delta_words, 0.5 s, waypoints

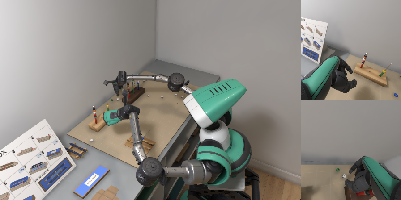R -221 1001 1468, -1 100 8, -40 -8 91, 12, tips 15 28 124, 16 66 125, 6 43 74, -10 40 66, -21 39 60. L -214 931 1123, -12 76 64, 98 -2 21, 12, tips 15 -28 125, 15 -65 126, 6 -44 74, -10 -40 66, -22 -39 59. Base. Camera 1092, 0 58 81, 100 -1 0

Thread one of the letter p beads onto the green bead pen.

R left 1 down 56 away 28 tipaway 2 ccw 1 tipright 2 open 1t500500500i500500500m500500500r500500500l501500500 L right 1 up 1 near 6 tipaway 0 open 1t500500500i500500500m500500500r500500500l500500500 B500500500
